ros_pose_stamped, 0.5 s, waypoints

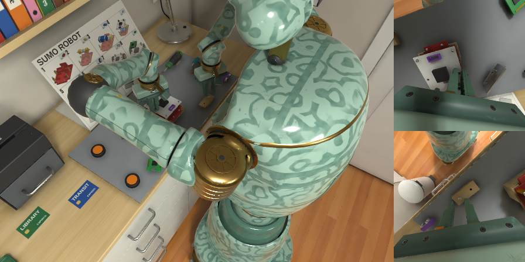R 342 -191 61, -1 0 -100, 47 88 0, 24. L 454 6 83, -1 0 -100, 47 88 0, 8. Base. Camera -42 491 897, 31 -49 -82, -84 -55 1
right_pose: {position: {x: 0.3421, y: -0.1915, z: 0.0608}, orientation: {x: -0.241, y: -0.971, z: 0.001, w: 0.003}}
right_gripper: {position: 0.0241}
left_pose: {position: {x: 0.4537, y: 0.0055, z: 0.0829}, orientation: {x: -0.244, y: -0.970, z: 0.000, w: 0.004}}
left_gripper: {position: 0.0079}
base: {forward: 0.0000, left: 0.0000, turn_left: 0.000}

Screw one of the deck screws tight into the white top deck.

right_pose: {position: {x: 0.3424, y: -0.1912, z: 0.0607}, orientation: {x: -0.241, y: -0.971, z: 0.002, w: 0.003}}
left_pose: {position: {x: 0.4536, y: 0.0062, z: 0.0814}, orientation: {x: -0.253, y: -0.967, z: 0.001, w: 0.005}}
left_gripper: {position: 0.0229}
base: {forward: -0.0001, left: 0.0000, turn_left: 0.000}
